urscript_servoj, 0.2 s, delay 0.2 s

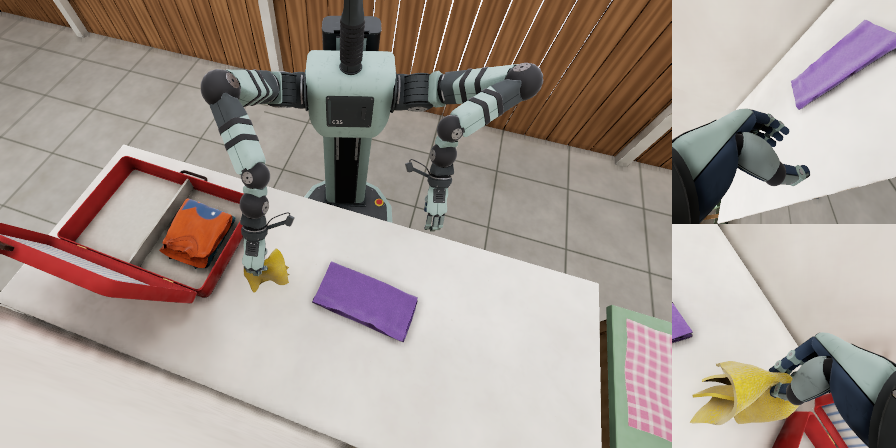R joints 135 22 28 92 35 -5 -15, 610 -229 173, 0 1 -100, 99 -13 -1, 5, tips 2 21 104, 18 37 104, 5 41 106, -10 41 104. L joints 146 55 44 137 61 14 -16, 431 242 164, 0 0 -100, -100 0 0, 50, tips 12 -8 104, 18 -71 105, 3 -71 105, -11 -71 102. Torso joints 686. Base. Camera 968 -15 1082, -48 -2 -87, -3 100 0
servoj([2.3617, 0.3922, 0.4942, 1.6087, 0.6166, -0.0826, -0.2696]) # right
rq_move(240) # right
set_thumb([0.002, 0.021, 0.104]) # right
set_index([0.018, 0.037, 0.104]) # right
set_middle([0.005, 0.041, 0.106]) # right
set_ring([-0.010, 0.041, 0.104]) # right
servoj([2.5518, 0.9639, 0.7597, 2.3909, 1.0562, 0.2422, -0.2834]) # left
rq_move(97) # left
set_thumb([0.012, -0.008, 0.104]) # left
set_index([0.018, -0.071, 0.105]) # left
set_middle([0.003, -0.071, 0.105]) # left
set_ring([-0.011, -0.071, 0.102]) # left
set_torso([0.686])
set_base([0.000, 0.000, 0.0000])

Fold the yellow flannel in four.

servoj([2.3616, 0.3919, 0.4942, 1.6084, 0.6175, -0.0830, -0.2684]) # right
rq_move(254) # right
set_thumb([0.014, 0.047, 0.096]) # right
set_index([0.016, 0.027, 0.099]) # right
set_middle([0.004, 0.032, 0.102]) # right
set_ring([-0.009, 0.036, 0.101]) # right
rq_move(96) # left
set_base([0.000, 0.000, 0.0001])
